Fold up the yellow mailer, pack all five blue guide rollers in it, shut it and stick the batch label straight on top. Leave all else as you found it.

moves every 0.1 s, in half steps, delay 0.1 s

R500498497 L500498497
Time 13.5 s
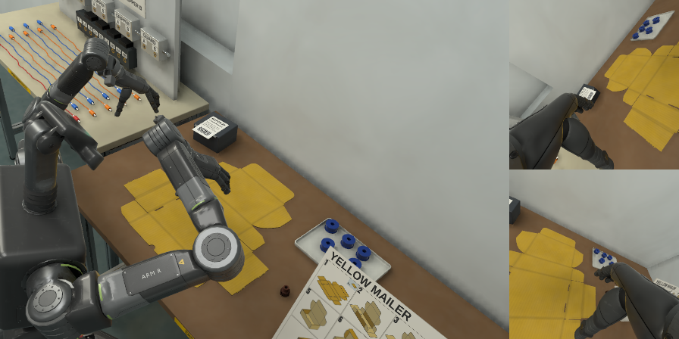C541 R489725491500600500593500537096t515488623i521606624m504606625r487607622l472604602e502696414 L433729574500600500407500463096t515512623i521394624m504394625r487393622l472396602e362740571

R497492497 L498492496
R496480496e491470495 L497480497e501488499
R496464496501500499500e484446488 L496464496501500499500e498474496
R496450496e478432485 L496450496e494458495
R496446496e478432488 L496444496e490446496
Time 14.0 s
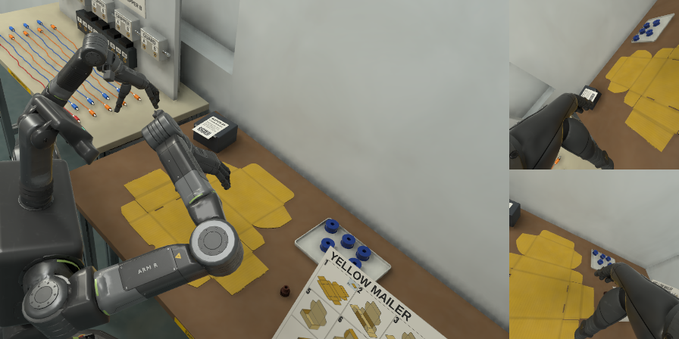C541 R488720491501600500593499537096t515488623i521606624m504606625r487607622l472604602e500690412 L433724574500600500407500463096t515512623i521394624m504394625r487393622l472396602e362737571

R500438497e478430491 L499436499e489434498
R501442499e480436492 L501440499e489438498
R501450499e484442494 L501450496e490448496
R501456496e486448495 L500454497e491454495
R500452497e486446495 L501454499e493452496
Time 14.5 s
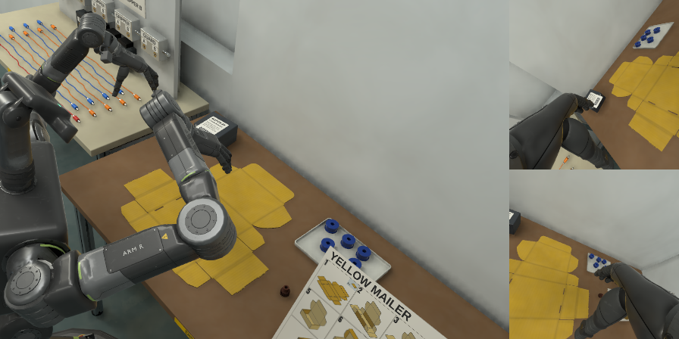C541 R488706491500600500593500537096t515488623i521606624m504606625r487607622l472604602e495673409 L432710574500600500407500463096t515512623i521394624m504394625r487393622l472396602e359721570

R500454497e487448496 L501454499e493452496
R501454499e487446496 L501452499e491450498
R504456498e487448496 L501454499e494452497
R503462497e489454498 L503460497e497460497
R501474499e493462499 L503472497e501474496
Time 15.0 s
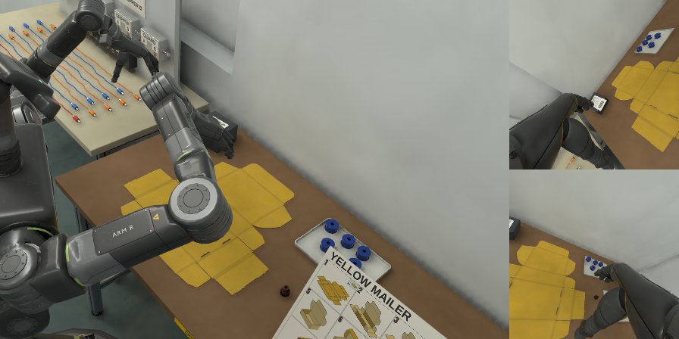C541 R488694491500600500593500537096t515488623i521606624m504606625r487607622l472604602e492659407 L432698574500600500407500463096t515512623i521394624m504394625r487393622l472396602e357707569

R501484499e496474502 L501484499e503488497
Re499488501 Le503500497
hold
R500496497500500500500 L500496497500500500500
R500498497 L501496496
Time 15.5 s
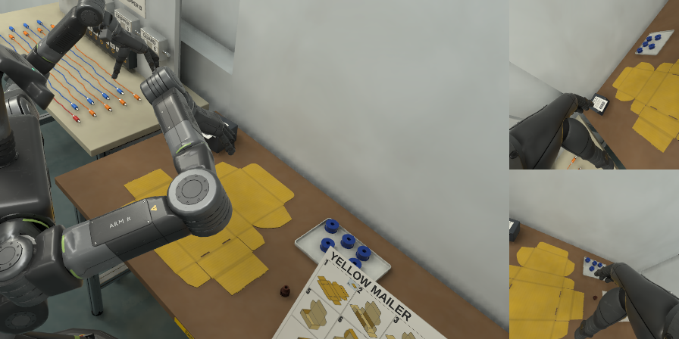C541 R488692491500600500593500537096t515488623i521606624m504606625r487607622l472604602e491654407 L433696575500600500407500463096t515512623i521394624m504394625r487393622l472396602e357704569

hold
B499499506
B498498519
B496497537
B494496552
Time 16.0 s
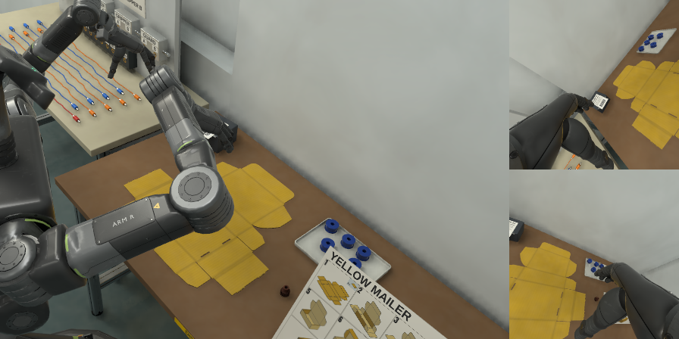C541 R487692494500600500591500541096t515488623i521606624m504606625r487607622l472604602e492654408 L428696575500600500409500460096t515512623i521394624m504394625r487393622l472396602e354703567

B492494562
B491494568
B491494567
B492494563
B494495553
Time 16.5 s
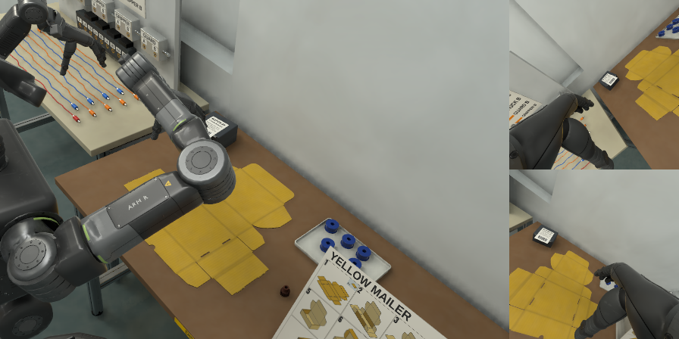C541 R468692509500600500580500561096t515488623i521606624m504606625r487607622l472604602e493654427 L392696575500600500420500440096t515512623i521394624m504394625r487393622l472396602e323703551

B496496538
B497498522
hold
hold
hold
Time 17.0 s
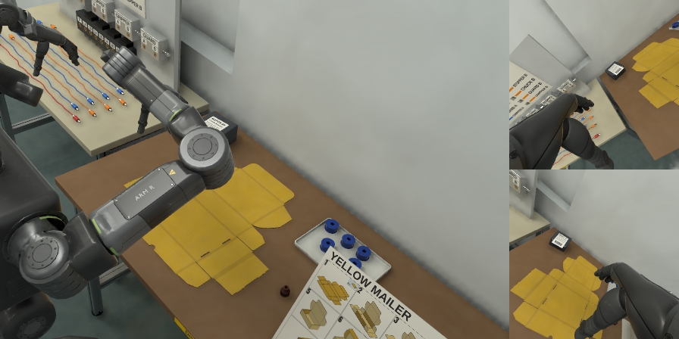C541 R459692514500600500573500568096t515488623i521606624m504606625r487607622l472604602e492654437 L378696572500600500427500432096t515512623i521394624m504394625r487393622l472396602e309703539

hold
hold
hold
hold
hold
E498500
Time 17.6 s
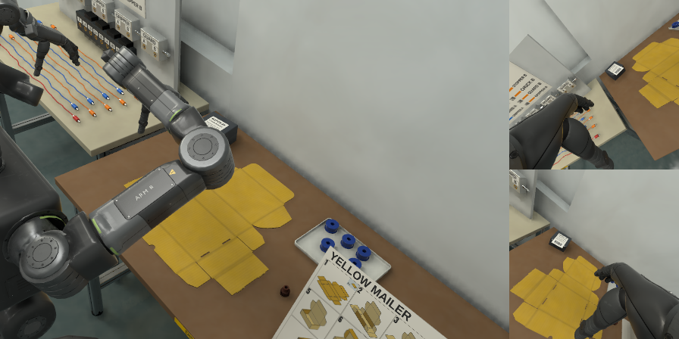C541 R460692514500600500573500568096t515488623i521606624m504606625r487607622l472604602e493654436 L378696572500600500427500432096t515512623i521394624m504394625r487393622l472396602e309703539

E481504
E454510
E428516
E418518
E431515
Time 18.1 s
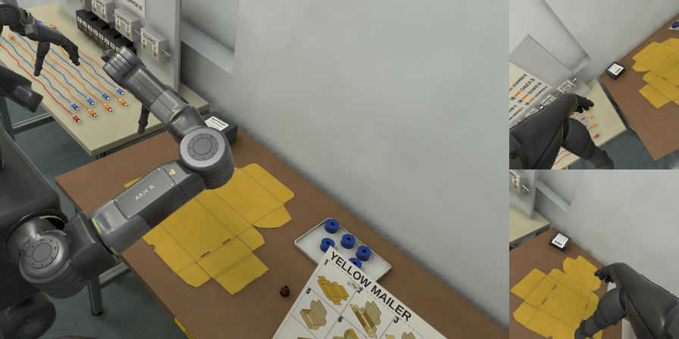C541 R460692514500600500573500568096t515488623i521606624m504606625r487607622l472604602e493654436 L378696572500600500427500432096t515512623i521394624m504394625r487393622l472396602e309703539

hold
hold
hold
hold
hold
hold
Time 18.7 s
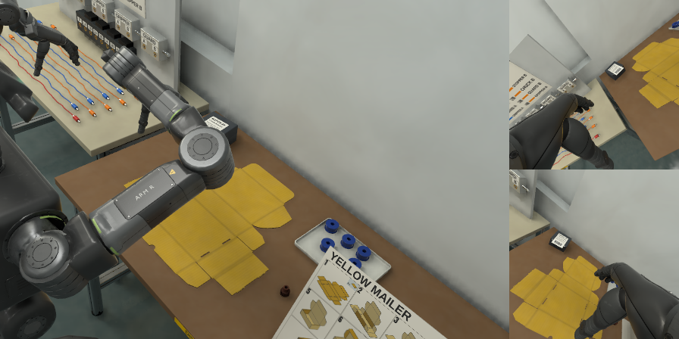C541 R460692514500600500573500568096t515488623i521606624m504606625r487607622l472604602e493654436 L378696572500600500427500432096t515512623i521394624m504394625r487393622l472396602e309703539

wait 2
R496502499502500504500
R489508501502498510500
R477514501503498518500e503510503
R466518505502498528500e506516502
R454520507504496538500e507522504
R442520508504496546500e513536503
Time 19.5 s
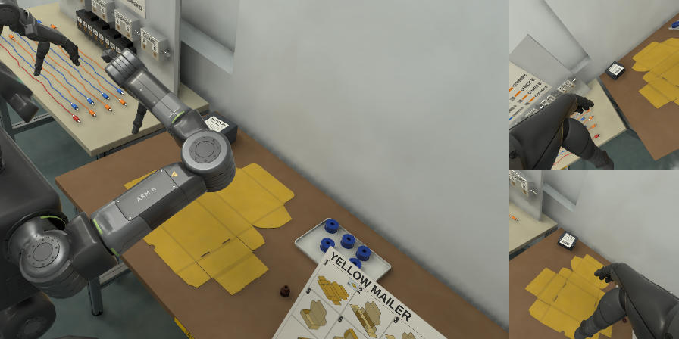C541 R455695515488599501572508569096t515488623i521606624m504606625r487607622l472604602e494656437 L378696572500600500427500432096t515512623i521394624m504394625r487393622l472396602e309703539

R432518504505498555500e514540502
R425512503505502563500e517546499
R418500505505504573500e517546496
R415484505502508582500e517552496
R417468504500512591500e517564496
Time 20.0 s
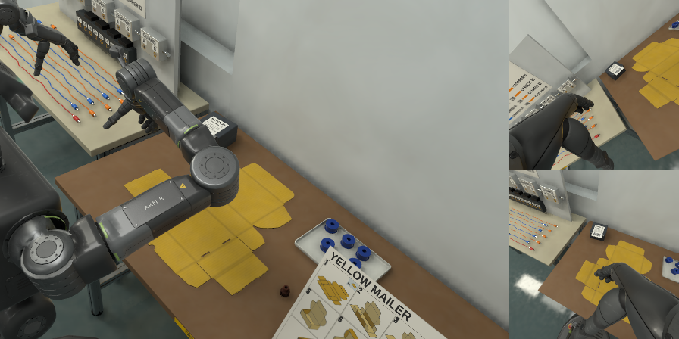C541 R434698517440580504559541570096t515488623i521606624m504606625r487607622l472604602e498666437 L378696572500600500427500432096t515512623i521394624m504394625r487393622l472396602e309703540

R427448505498514597500e515570495
R444432506494518604500e515570489
R465414509490522611500e513574485
R494404513485526617500e510582482
R530400521478528622500e507584480
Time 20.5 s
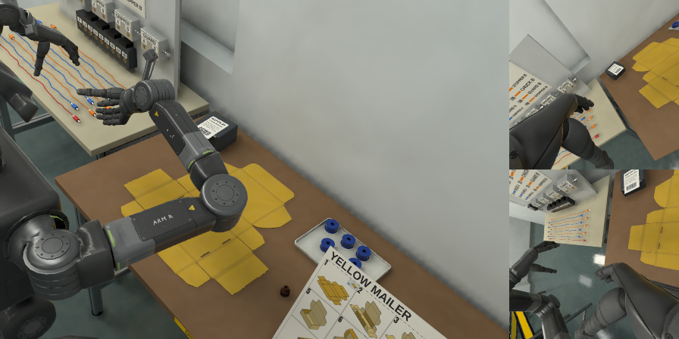C541 R415681519401505514513579560096t515488623i521606624m504606625r487607622l472604602e502683434 L378696572500600500427500432096t515512623i521394624m504394625r487393622l472396602e309703539

R567404527473530628500e503584479
R604420533469532630500e500586473
R640446535464532631500e495588469
R669480535460532633500e491588465
R689524531459532634500e488586460
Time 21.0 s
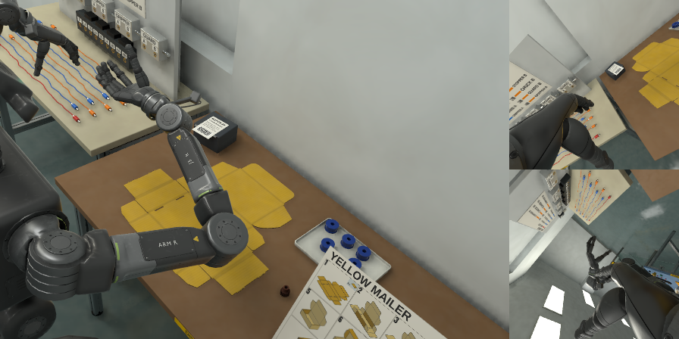C541 R437656529456424548438565545096t515488623i521606624m504606625r487607622l472604602e503705427 L378696572500600500427500432096t515512623i521394624m504394625r487393622l472396602e309703540

R694566522459534634500e483582459
R693614510455534633500e479580455
R677650493456536632500
R656688475453536629500
R625708455454538625500
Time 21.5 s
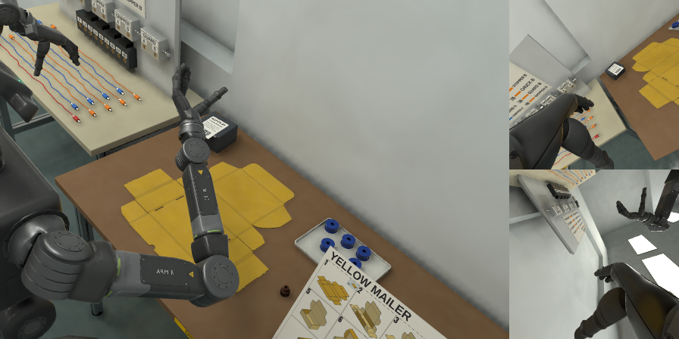C541 R489678536556463574418490557096t515488623i521606624m504606625r487607622l472604602e499725416 L378696572500600500427500432096t515512623i521394624m504394625r487393622l472396602e309703539

R594716436455538618500
R566698422459540610500
R556650416468544600500
R548602415477550586500e490516475
R543576415482552578500e499506480
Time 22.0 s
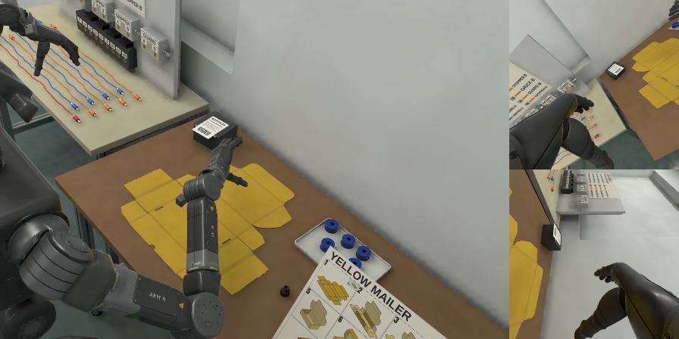C541 R514732520567559546474460588096t515488623i521606624m504606625r487607622l472604602e493738403 L378696572500600500427500432096t515512623i521394624m504394625r487393622l472396602e309703539

R533562414485552569500e502502480
R522552418486550562500e500502484
R513546421485548556500e500500484
R508540427486544549500e501500487
R503530433487540542500e501500487
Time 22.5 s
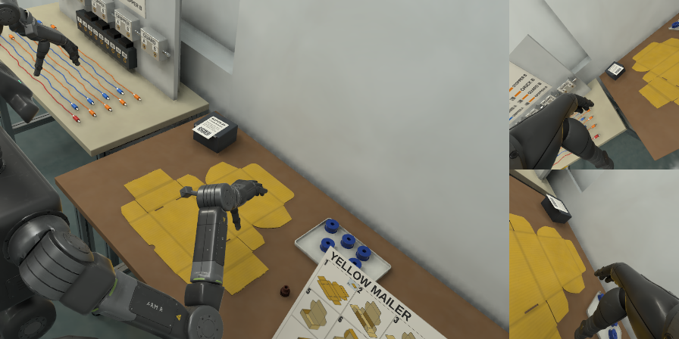C541 R520750497531595511537477590096t515488623i521606624m504606625r487607622l472604602e493739397 L378696572500600500427500432096t515512623i521394624m504394625r487393622l472396602e309703539

R499524441490536536500e499500489
R497518449489532530500e501500490
R497514455490526526500e501498493
R498510463491522519500e501500493
R497508470494516513500e500500494
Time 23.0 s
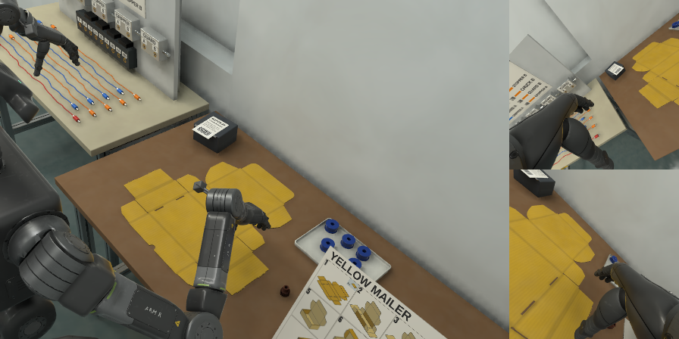C541 R519757482500600496567503574096t515488623i521606624m504606625r487607622l472604602e493739394 L378696572500600500427500432096t515512623i521394624m504394625r487393622l472396602e309703539

R496504480496512510500e500500497
R499500489498506506500
hold
R501500498
hold
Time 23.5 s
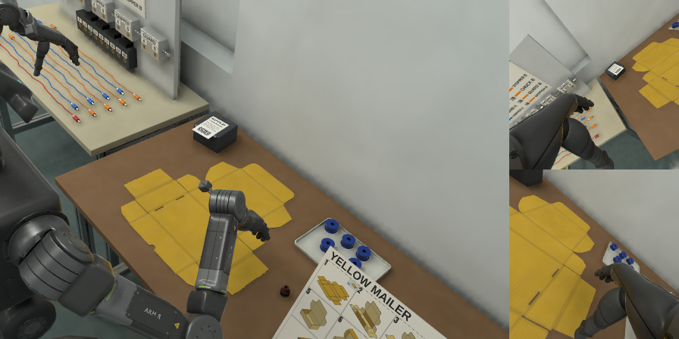C541 R518758477492599493573511568096t515488623i521606624m504606625r487607622l472604602e493739393 L378696572500600500427500432096t515512623i521394624m504394625r487393622l472396602e309703539

hold
hold
hold
R501498498
R503498497
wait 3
R515528510t500503501i500497501m500496500r500496500l500497502 L542530492499500502500t500497501i500503501m500504500r500504500l500503502
R528556522t500504501i500495501m500495500r500495500 L580562485t500496501i500505501m500505500r500505500
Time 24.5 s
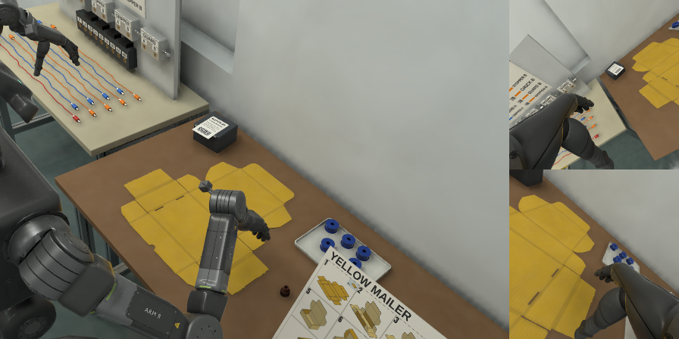C541 R518758477492599493573511568096t515488623i521606624m504606625r487607622l472604602e493739393 L378696572500600500427500432096t515512623i521394624m504394625r487393622l472396602e309703539

R533566526t500505501m500495500r500495500l500497502 L592574483497500503500t500495501m500505500r500505500l500503502
R530558524t500505501i500494500m500495500r500495500l500496502 L583566485t500495500i500506500m500505500r500505500l500504502e525494517
R523544520i500499500m500499500r500496500 L580562485499500502500t500497501i500501500m500501500r500505500e557538526
R512522511t500513502i500493501m500497500r500497500 L590570483499500502500t500487502i500507501m500504500e584568529
Rt500502500i500499500 L598576482497500503500t500499500i500501500m500501500
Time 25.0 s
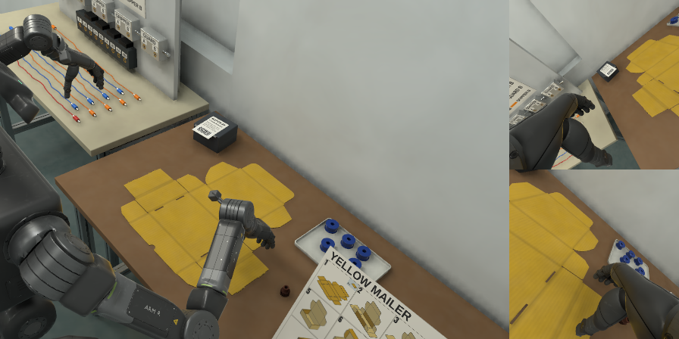C541 R525773484492599492573511568089t515494625i521598625m504599625r488599622l472599605e491742397 L398713569498600498427497432089t515505624i521402625m504401625r488401622l472401605e314702543

R500500497t500508501i500494501m500497500 L601580479t500490501i500506501m500503500
Rt500495498i500502499m500499500l500502499 L601578479499500502500t500483500i500509501m500505500
R500498497t500501500i500499500m500498500l501500500 L598578480499500502500t500503499i500499500m500501500
Rt500495499i500503499m500499500l500499500 L597578481499500502500i500495499
Rm499500500 L598580482497500503500
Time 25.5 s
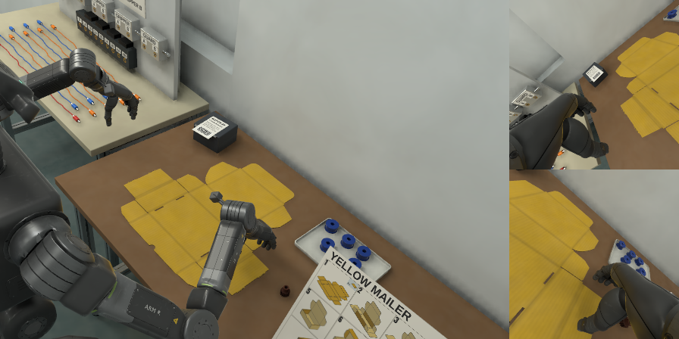C541 R525773484492599493573511568081t515499625i521595626m504597625r488598622l472599605e491742397 L424733566495600495427493432067t515490626i521410627m504405625r488403622l472402606e339719547

Rm500501500 L592580483
L574582485
L555582489500500500500t500501500e542544470
L542582492
L536582492500498500500
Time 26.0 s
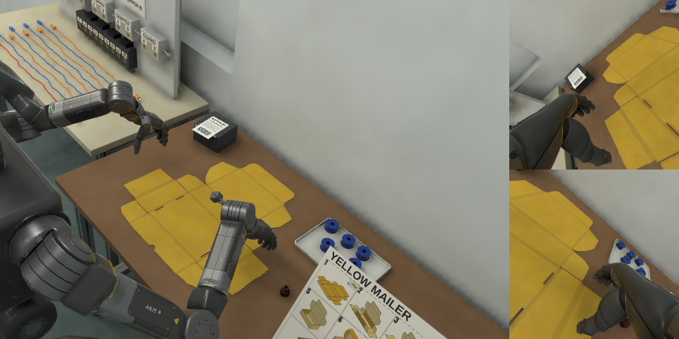C541 R526773484492599493573511568085t515497625i521597625m504597625r488598622l472597605e491742397 L446755562493599493427490433084t515503624i521404626m504404625r488403622l472402606e357731543

L535582494
L532572494
L517538496
hold
hold
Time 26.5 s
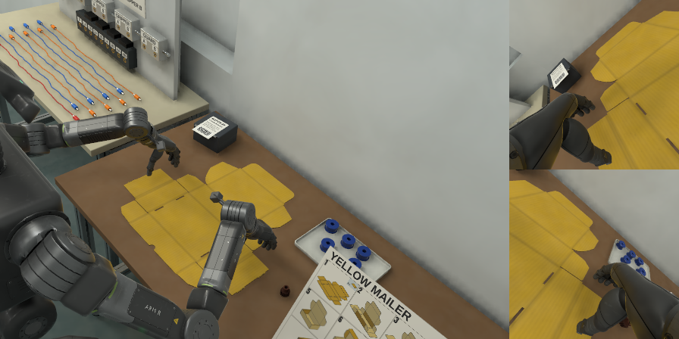C541 R526774484492599493573511568085t515497625i521597625m504597625r488598622l472597605e491742397 L455773561492599493427489432084t515503625i521404626m504404625r488403622l472402606e363738537

hold
hold
hold
L497496500
hold
R497496500 L498496499
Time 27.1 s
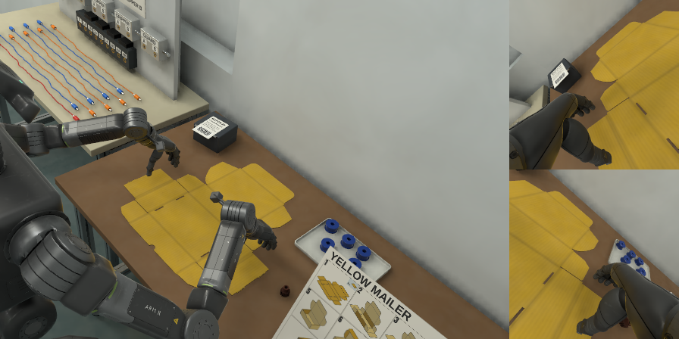C541 R526773484492599493573511568085t515497625i521597625m504597625r488598622l472597605e491742397 L454773561493599493427490432085t515503625i521404626m504404625r488403622l472402606e363738537

hold
hold
R501528498 L500526497
R503554497 L501552496
R501554496 L500552497
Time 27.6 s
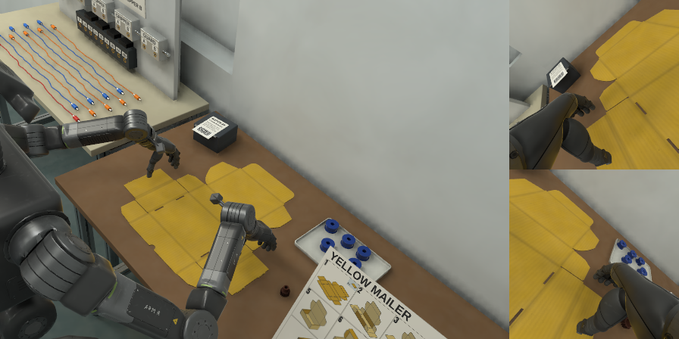C541 R526777484492599493573511568085t515497625i521597625m504597625r488598622l472597605e490742397 L454777561492599493427490432085t515503625i521404626m504404625r488403622l472402606e363738537

R500530497 L498532499
R495516496 L495518496
R492508493 L492510493
R494502495
hold
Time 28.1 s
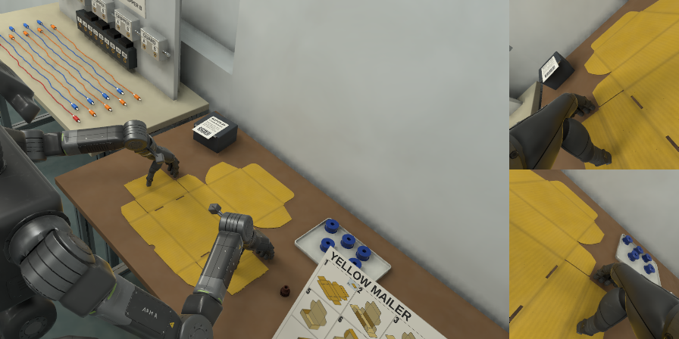C541 R525784484493599493573510568085t515497625i521597625m504598625r488598622l472597605e488745396 L454784560493599493427490432085t515503625i521404626m504403625r488403622l472402606e362741534

hold
Rm500499500 B499500500
B492498500
Rm500499501 B478495501
Rm500497501 B463491502
B451488502
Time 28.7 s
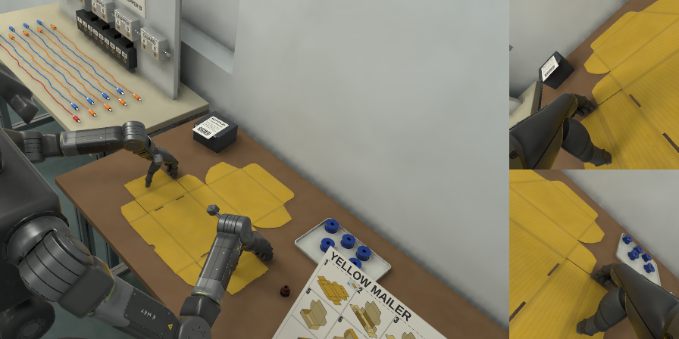C541 R524784482493600493573510568086t515497625i521597625m504599625r488598622l472597605e486745392 L452784558493600493427490432086t515503625i521403626m504402625r488403622l472402606e359741531

Rm500496501 B444486502
Rm500497501 B443486503
Ri500499501 B450487503
Rm500498500 B459490502
B473494501
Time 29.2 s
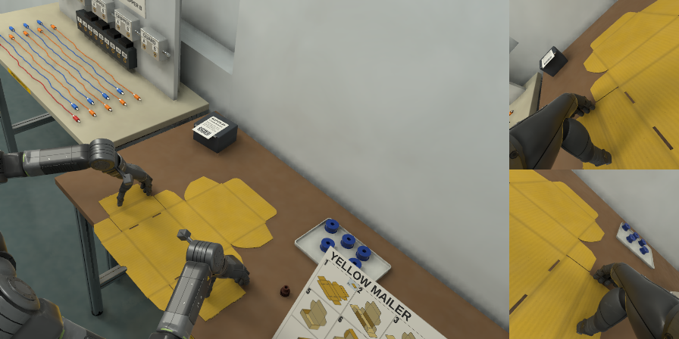C541 R506783457493600493572510569085t515497625i521597625m504596626r488598622l472597605e470745370 L434783533493600493428490431085t515503625i521403625m504403625r488403622l472402606e343741507

B488497500
Rm499500500
hold
Ri500500499
Rm500503500 Lm500496501
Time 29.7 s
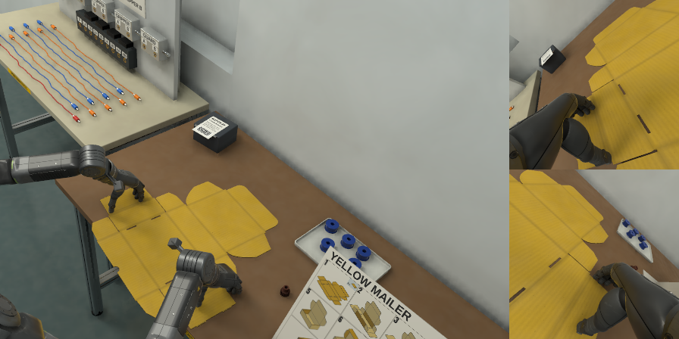C541 R503784452493599493572510569083t515497625i521597626m504593625r488598622l472597605e467745364 L431783528493600493428490431083t515503625i521403625m504406625r488403622l472402606e339741501

Rm500505500 Lm500495501
L497502497
Rm500504500 Lm500495500
Rm500504500
hold
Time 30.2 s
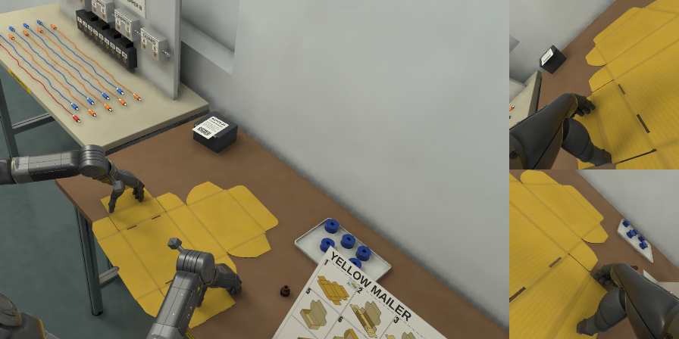C541 R503784452493599493572510569084t515497625i521597625m504595625r488598622l472597605e467745364 L431783528493600493428491431084t515503625i521403625m504405625r488403622l472402606e339741501

Lm500496500
R496500496500506500500m501504501 L513500509500506500500
R488500486500518500500 L534504528499518501500m500496500
R481502480500518500500 L528508523499518501500
R476504476499508501500i500500501m500499500 L494508495499508501500
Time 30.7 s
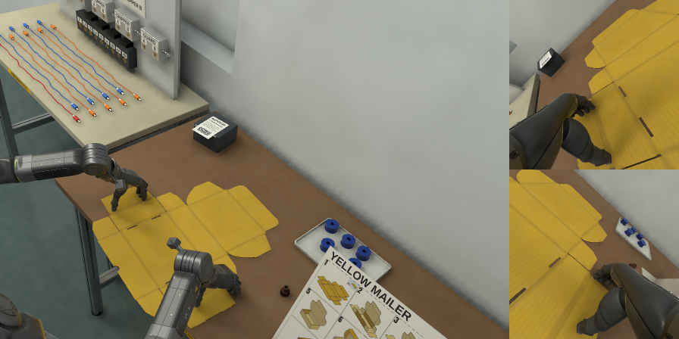C541 R502784451493600494576510565087t515497625i521597625m505600626r488598622l472597605e466746363 L434783531493600494424491435085t515503625i521403625m504403625r488403622l472402606e342740502

R472504475499498501500m499497500 L463506469499498501500
R469502475499494501500i500499501m499495500 L445506459497494503500
R466502475499492501500m499494500 L444506458497492503500m500504501
R468502476497494503500i500498500m500494500 L447506460497492503500m500506501
R473504479497494503500m500494501 L454506464497494503500m500507501
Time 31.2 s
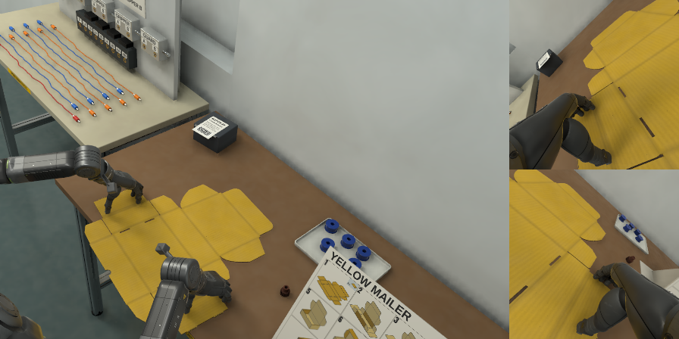C541 R495784445493600494576509565087t515497624i521597626m504600625r488598622l472597605e463748356 L428783525493600494424491435088t515503625i521403625m504396624r488403622l472402606e335741501

R478504483 L462506471497496503500m500508502
R485486489499496501500m500495501 L474488482497496503500m500508502
R494456497 L488454492m500508501
R494442519501494501500m500498500 L491436489501508496500m500504500
R477458547504486498500i500501500m500502500 L476450467508524483500m500499499
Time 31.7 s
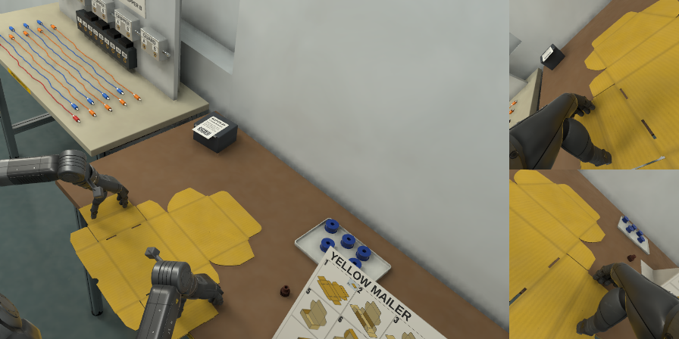C541 R491780442493600493573510567083t515497624i521596626m504594626r488598622l472597605e464747352 L420780519493600493427490433084t515503625i521403626m504405626r488403622l472402606e328742500

R454482572506476497500 L458472446511538470500m500497499e394480498
R444496586505470494500m500502500 L448480435512544465500e375468492
R440500591508468494500 L447482433514544464500
R441504592508468494500 L448484432515546462500
R444514589507474495500 L451488432515546462500
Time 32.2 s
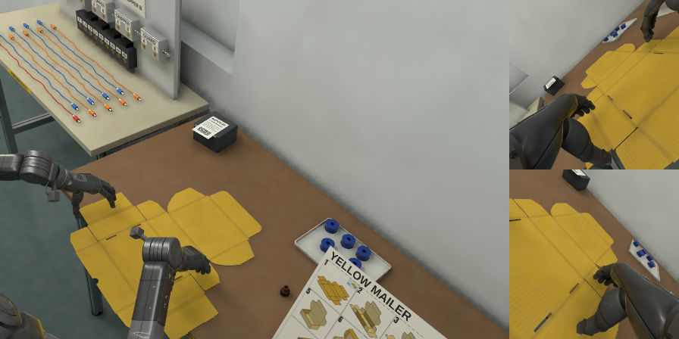C541 R480775460497600497557504582085t515497624i521597626m504596626r488598622l472597605e463748366 L412771507517599503410517459085t515503625i521403625m504403625r488403622l472402606e303735499

R445526588506484497500 L452488430515544462500
R458528564504492498500 L461502424512534460500
R479514532 L471526409506520454500e437532414
R497502506 L479548395502512450500
L480558388500508446500
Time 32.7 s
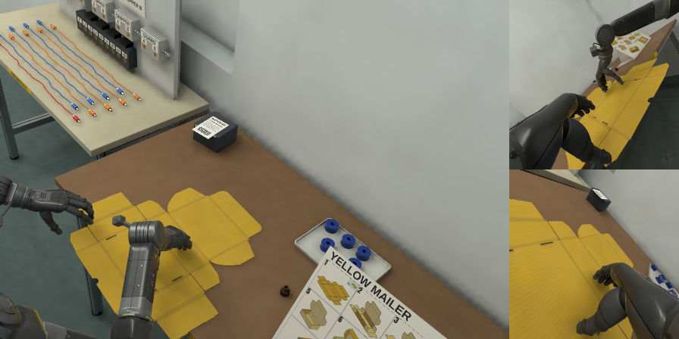C541 R468781479500600500546500589085t515497624i521597626m504596626r488598622l472597605e458749379 L403771487552585505415552492085t515503625i521403626m504403625r488403622l472402606e281728487

L485564395501506445500
L510568426502504453500
L535562464501504463500
L532538491
L514514499500502494500
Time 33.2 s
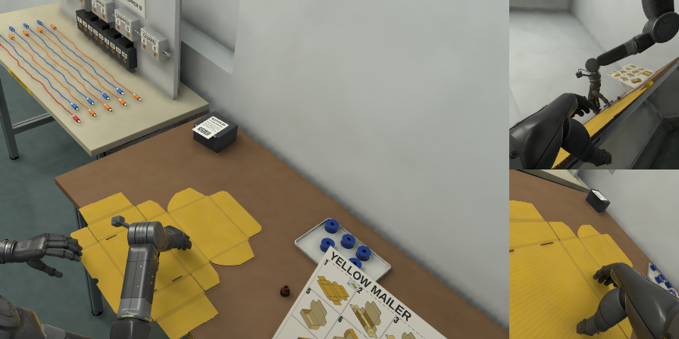C541 R468780478500600501546499589085t515497624i521597626m504596626r488598622l472597605e458750379 L404785466583555503445583498085t515503625i521403626m504403625r488403622l472402606e283749451

L503500500500500500500
hold
hold
hold
R503502500 L504500501
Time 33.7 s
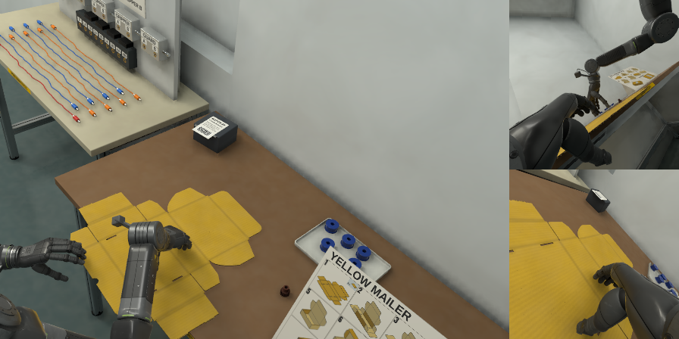C541 R468780478500600501546500589085t515497624i521597626m504596626r488598622l472597605e458750379 L406787466585553503447585499085t515503625i521403626m504403625r488403622l472402606e285751450

hold
R503502500
R503500500
hold
hold
R507506504500506500500
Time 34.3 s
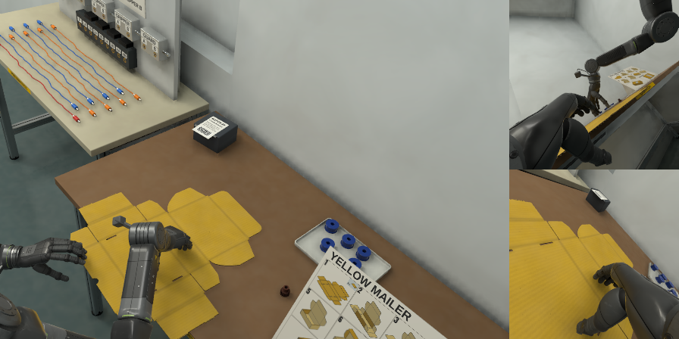C541 R468781478500600500546500589085t515497624i521597626m504596626r488598622l472597605e458750379 L406787466585553502447585498085t515503625i521403626m504403625r488403622l472402606e285751450

R516518512500512500500
R518524513500512500500
R512522508 L501500501
R503518503500502500500
R500518497
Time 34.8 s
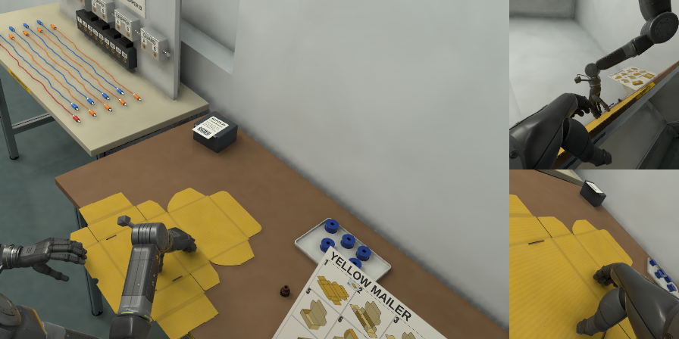C541 R471785481500600501552499586084t515497624i521597626m504595625r488598622l472597605e456750381 L406787466585553503447585498085t515503625i521403626m504403625r488403622l472402606e285751450

R500520497m500502500
Rm500503500 L503500500
R498522496t500501500
R497520494499498501500e502500491
R494520492499496501500m501504501
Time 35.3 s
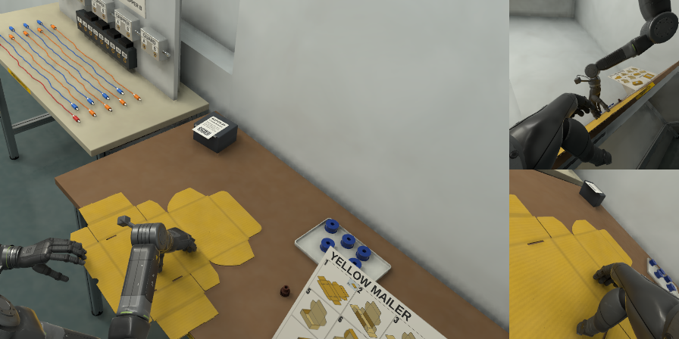C541 R471785481501600501552499585085t514496624i521597626m503595624r488598622l472597605e456750382 L406787466585553503447585499085t515503625i521403626m504403625r488403622l472402606e285751450

R491520492497494500500t501501500m501504501
R487522491497492500500
R485522489499492501500
R485522489499494501500t501498500m502501501
R488522489499494501500t502496500m502499501
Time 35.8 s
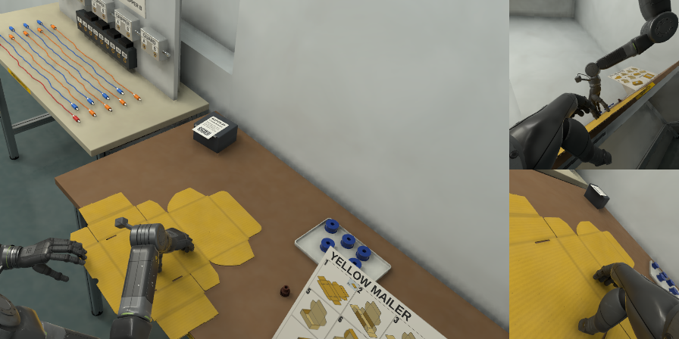C541 R469785480500600501548499588082t513501624i521597626m503600625r488598622l472597605e457749381 L406787466585553502447585498085t515503625i521403626m504403625r488403622l472402606e285751450

Rt503494500m502498501
Rt504492500m502496501
Rt504491499
Rt504492499m501495501
Rt501503500i500498500m500498500 Lm500501500l500498499
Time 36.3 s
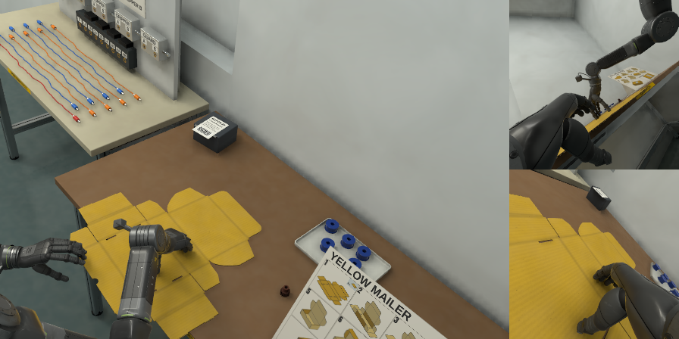C541 R469785480501600501546499589086t514497625i521597626m504601625r488598622l472597605e457750380 L406787466585553503447585499085t515503625i521403626m504403625r488403622l472402606e285751450

R495510493t501512501i500494501m500496500 L510500509500500494500t500495500i500506500m500507500r500506500l500502501
R495492493t501521501i500490501m500494500 L524502524499500483500t500489500i500511500m500512500r500512500l501507503
R498486496t501518501 L534504534500500476500t500489500i500511500m500512500r500512500
R501488499t501506500i500498500m500496500 L536504532500500476500t500490500i500511500m500512500r500512500l501508503
Rt500483499i500509499m500501500 L528504525500500482500t500490500i500511500m500512500r500512500l500511501
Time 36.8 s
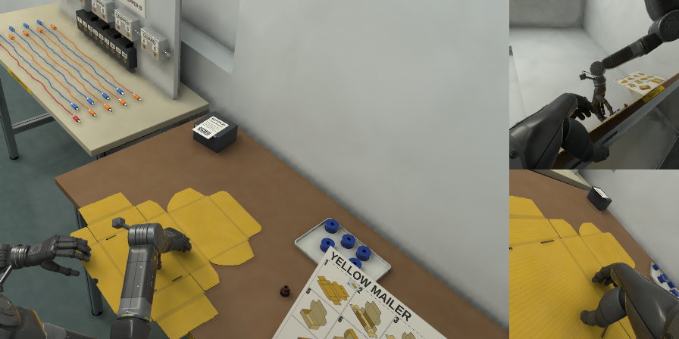C541 R468783479500600500546500589061t515515626i521587627m504595625r488598622l472597605e457750380 L411788471591542503458591499063t515493625i521415626m504416625r488415622l473408608e291755451

L497498497500500503500t500490500i500511500m500512500r500512500l500513501
R500500500 Lt500491500i500512500m500512500r500512500l500510500
Lt500491500i500506500m500505500r500505500l500510500
Lt500491500i500506500m500504500r500504500l500509500
L503500500t500498499i500503499r500502500
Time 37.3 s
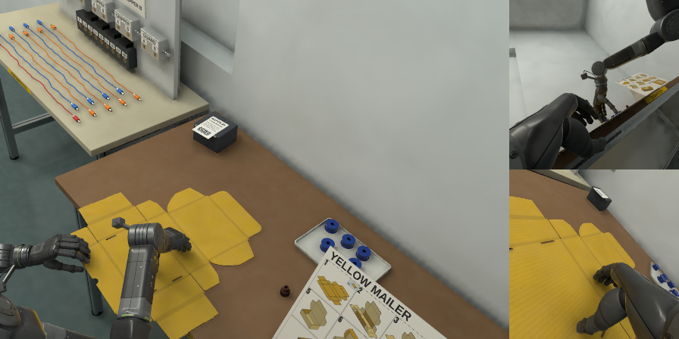C541 R468783479500600500546500589084t515497625i521596626m504597625r488598622l472597605e457749380 L411787471591541503459591499033t515479625i521430626m504431625r488431622l473426610e293756451

Lt500495499i500506499m500504500
L504500501500500497500t500499500i500501500m500501500
R501498499 L510500507501500493500t500496500i500501500
R500496500 L516502512501500490500t501488497i500505499m500502499
L516502515501500490500t500499500i500499500m500499500
